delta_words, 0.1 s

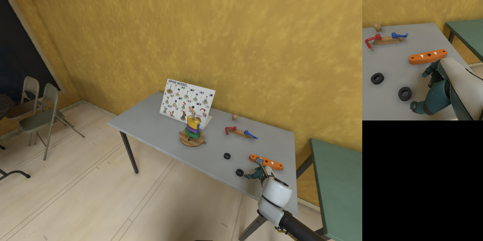R 354 638 384, -29 82 50, 87 0 50, 41, tips 15 9 125, 15 85 126, 6 43 75, -10 40 66, -22 39 59. Base. Camera 722, 0 62 78, 100 0 0

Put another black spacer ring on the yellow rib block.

R left 1 down 4 away 3 open 1t500500500i500499500m500500500r500500500l501500501 B500500500
